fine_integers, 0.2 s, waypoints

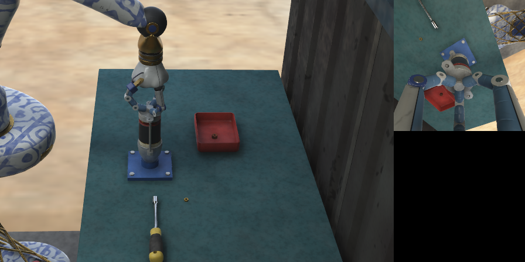R 492 129 184, -1 -1 -100, -82 57 0, 14, tips 0 -15 132, 13 8 132, -13 8 132. Base. Camera 1089 -1169 1113, -28 77 -57, 93 36 4
49220,12897,18373,14482,-27717,79,1403,0,-1527,13180,1260,759,13156,-1302,759,13174,0,0,0

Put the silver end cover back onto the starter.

49227,12906,18049,14480,-27721,77,16,0,-338,12305,-319,-189,11891,315,-201,11881,7,4,2
